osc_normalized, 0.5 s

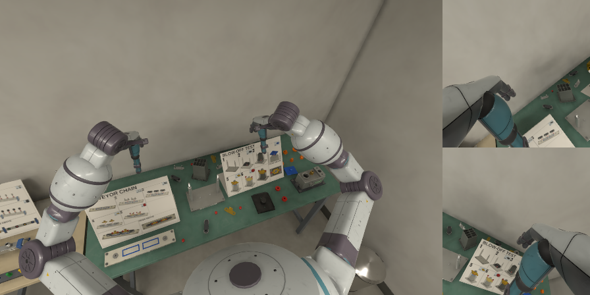R 667 -276 1340, 0 0 -100, 100 0 0, 119, tips 21 -14 152, 30 130 154, 6 130 155. L 672 267 1357, 0 -1 -100, -100 0 0, 119, tips 22 14 152, 30 -130 154, 6 -130 154. Base. Camera 48 69 2012, 66 -17 -73, -24 -97 1

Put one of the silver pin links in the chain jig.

[0.000, 0.000, 0.000, 0.000, 0.000, 0.000, -1.00, 0.000, 0.000, 0.000, 0.000, 0.000, 0.000, 0.000, 0.000, 0.000, 0.000, 0.000, 0.000, 0.000, 0.000, 0.000, -1.00, 0.000, 0.000, 0.000, 0.000, 0.000, 0.000, 0.000, 0.000, 0.000, 0.171, -0.410, -0.098]
